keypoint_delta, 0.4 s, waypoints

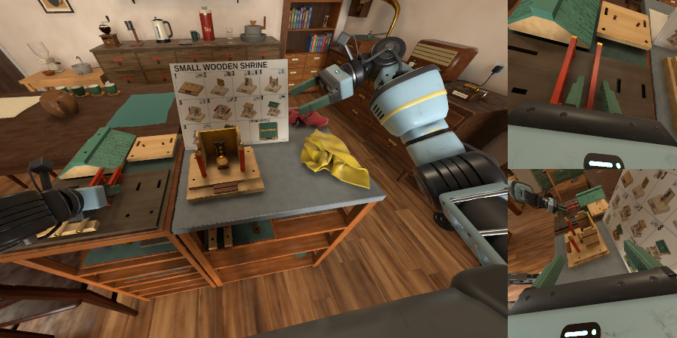R 124 205 468, -89 45 -2, -2 1 100, 110. L -409 383 288, -14 64 75, 98 0 18, 31. Base. Head -10 46. Camera 1232, 0 72 69, 100 0 0

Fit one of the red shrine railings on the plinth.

R500499499500502502502501502 L501501499468498496528498507 B500500500
